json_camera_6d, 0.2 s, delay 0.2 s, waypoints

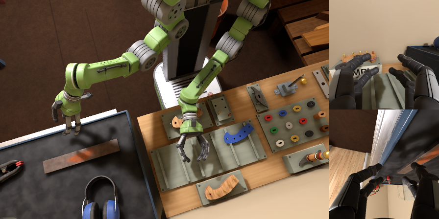R -391 41 945, -48 58 65, 61 76 -23, 65, tips 18 -12 146, 18 69 147, -18 52 147, -18 -9 146. L 114 192 970, 5 95 -30, -100 5 -2, 60, tips 18 38 147, 18 -38 147, -18 -20 146, -18 19 146. Base. Camera 1082, -1 -29 -96
{"right": {"position": [-0.391, 0.041, 0.945], "rotation": [0.631, -0.282, 0.723, 0.606, 0.761, -0.232], "gripper": 0.065, "thumb": [0.018, -0.012, 0.146], "index": [0.018, 0.069, 0.147], "middle": [-0.018, 0.052, 0.147], "ring": [-0.018, -0.009, 0.146]}, "left": {"position": [0.114, 0.192, 0.970], "rotation": [-0.001, -0.305, -0.952, -0.999, 0.052, -0.016], "gripper": 0.060, "thumb": [0.018, 0.038, 0.147], "index": [0.018, -0.038, 0.147], "middle": [-0.018, -0.020, 0.146], "ring": [-0.018, 0.019, 0.146]}, "base": [0.000, 0.000, 0.000]}

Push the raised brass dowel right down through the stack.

{"right": {"position": [-0.390, 0.043, 0.945], "rotation": [0.636, -0.282, 0.719, 0.604, 0.762, -0.235], "gripper": 0.065, "thumb": [0.018, -0.012, 0.147], "index": [0.018, 0.070, 0.147], "middle": [-0.018, 0.053, 0.147], "ring": [-0.018, -0.009, 0.146]}, "left": {"position": [0.115, 0.193, 0.982], "rotation": [-0.007, -0.285, -0.958, -0.998, 0.059, -0.010], "gripper": 0.059, "thumb": [0.018, 0.038, 0.147], "index": [0.018, -0.037, 0.147], "middle": [-0.018, -0.019, 0.146], "ring": [-0.018, 0.019, 0.146]}, "base": [0.000, 0.000, 0.000]}
